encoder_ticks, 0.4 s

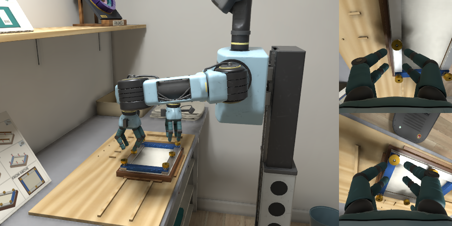R joints 42 41 -64 134 -122 106 148, 309 -110 917, 0 0 -100, -36 93 0, 33, tips 18 -24 131, 19 25 131, -19 24 131, -19 -23 131. L joints 85 19 -99 90 -95 79 -112, 456 19 914, 0 0 -100, -100 8 0, 33, tips 19 25 131, 19 -25 131, -19 -23 131, -19 24 131. Torso joints 735. Base. Camera 56 1143 1403, 20 -94 -29, -98 -21 0
2527,2515,1321,3572,661,3258,3736,33,18,-24,131,19,25,131,-19,24,131,-19,-23,131,3013,2259,920,3076,964,2947,776,33,19,25,131,19,-25,131,-19,-23,131,-19,24,131,735,0,0,2048

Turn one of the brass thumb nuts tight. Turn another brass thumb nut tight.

2682,2511,1190,3556,741,3189,3201,33,18,-25,131,19,25,131,-19,24,131,-19,-23,131,3013,2292,937,3099,961,2965,1346,33,19,25,131,19,-25,131,-19,-24,131,-19,23,131,735,0,0,2048
